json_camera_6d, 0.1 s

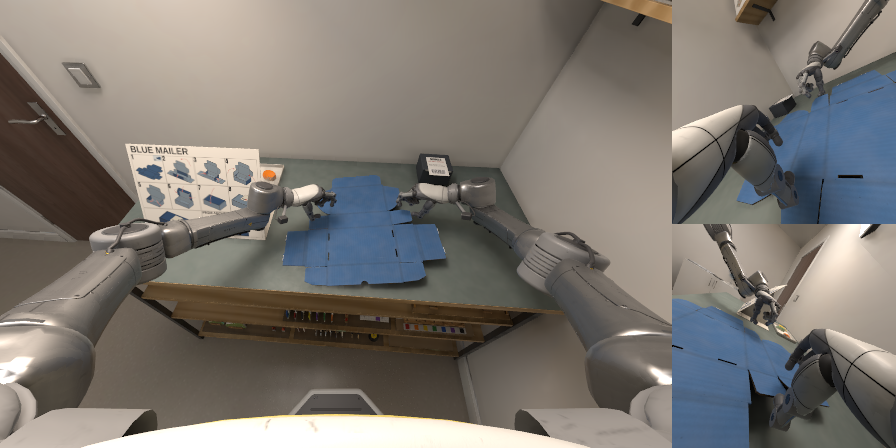R 245 -48 869, -46 49 74, -82 -56 -14, 25, tips 15 23 122, 16 81 124, 7 47 80, -11 44 71. L -35 -44 865, 44 47 77, -76 65 3, 27, tips 15 -21 122, 17 -81 123, 7 -47 80, -11 -44 71. Base. Head 0 50. Camera 700, 0 -63 -77
{"right": {"position": [0.245, -0.048, 0.869], "rotation": [-0.345, 0.672, -0.655, -0.819, -0.556, -0.139], "gripper": 0.025, "thumb": [0.015, 0.023, 0.122], "index": [0.016, 0.081, 0.124], "middle": [0.007, 0.047, 0.080], "ring": [-0.011, 0.044, 0.071]}, "left": {"position": [-0.035, -0.044, 0.865], "rotation": [0.482, 0.596, -0.643, -0.758, 0.651, 0.035], "gripper": 0.027, "thumb": [0.015, -0.021, 0.122], "index": [0.017, -0.081, 0.123], "middle": [0.007, -0.047, 0.080], "ring": [-0.011, -0.044, 0.071]}, "base": [0.000, 0.000, 0.000], "head": [0.000, 0.880]}

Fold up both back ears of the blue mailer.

{"right": {"position": [0.251, -0.044, 0.872], "rotation": [-0.346, 0.673, -0.654, -0.823, -0.552, -0.132], "gripper": 0.025, "thumb": [0.015, 0.023, 0.122], "index": [0.016, 0.081, 0.124], "middle": [0.007, 0.048, 0.080], "ring": [-0.011, 0.043, 0.071]}, "left": {"position": [-0.042, -0.041, 0.869], "rotation": [0.482, 0.597, -0.641, -0.760, 0.649, 0.032], "gripper": 0.028, "thumb": [0.015, -0.021, 0.122], "index": [0.016, -0.081, 0.123], "middle": [0.007, -0.047, 0.080], "ring": [-0.011, -0.044, 0.071]}, "base": [0.000, 0.000, 0.000], "head": [0.000, 0.880]}
